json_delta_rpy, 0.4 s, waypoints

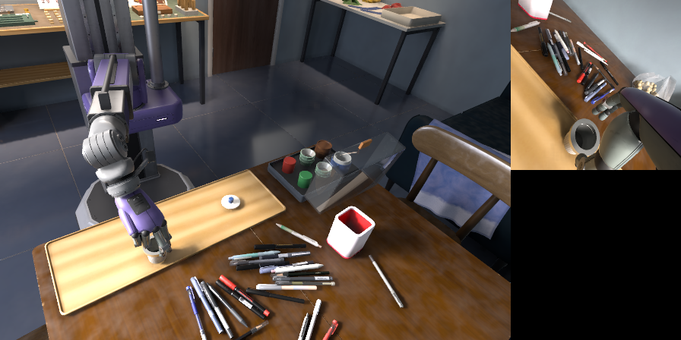R 750 -119 76, 0 0 -100, 97 25 0, 65, tips 15 7 122, 24 88 123, 6 88 123, -8 31 78, -18 32 71. Base. Camera 1216 -217 682, -61 47 -64, 54 84 10

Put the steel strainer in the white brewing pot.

{"arm": {"position": {"x": -0.5, "y": -0.1, "z": -19.1}, "rotation": {"roll": 0.0, "pitch": 0.0, "yaw": 0.1}, "grip": 0.59, "thumb": {"thumb_x": 0.0, "thumb_y": 6.6, "thumb_z": 0.0}, "index": {"index_x": 0.0, "index_y": -6.4, "index_z": 0.0}, "middle": {"middle_x": 0.0, "middle_y": -5.0, "middle_z": 0.0}, "ring": {"ring_x": 0.0, "ring_y": -0.2, "ring_z": -0.8}, "little": {"little_x": 0.4, "little_y": 0.3, "little_z": 0.1}}, "base": {"forward": -0.1, "left": 0.1, "turn_left": 0.0}}
